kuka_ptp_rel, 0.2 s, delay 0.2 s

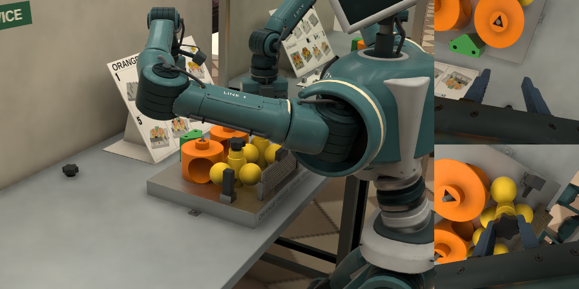R joints 149 7 -129 120 -36 51 122, 309 -29 150, -2 0 -100, -79 -61 2, 36. L joints 105 32 -86 89 -78 102 -119, 483 139 209, 0 0 -100, -4 100 0, 54. Torso joints 364. Base. Camera -236 1103 644, 47 -79 -40, -86 -52 1

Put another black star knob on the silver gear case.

R: PTP_REL {A1 0.05, A2 0.14, A3 0.00, A4 0.16, A5 -0.15, A6 -0.18, A7 -0.18}
R: GRIP(49.3)
